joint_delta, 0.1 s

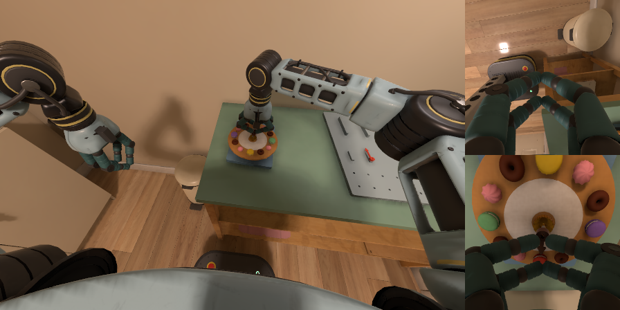R joints 97 15 -94 76 90 -86 -27, 542 -26 63, 13 0 -99, 3 100 0, 5, tips 19 -10 109, 19 11 108, -19 6 108, -19 -6 108. L joints 113 89 -91 134 -74 105 36, 323 317 126, 0 -1 -100, 98 -17 1, 0, tips 18 5 130, 19 -8 131, -19 -8 130, -19 6 130. Torso joints 561. Base. Camera 127 9 453, 60 6 -80, 11 -99 0

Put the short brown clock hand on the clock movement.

R499500487501502513501495t500502499i500496497m500498498r500502498 L499501499501498498500500t500499499i500504499m500503498r500496499 T501 B500500500
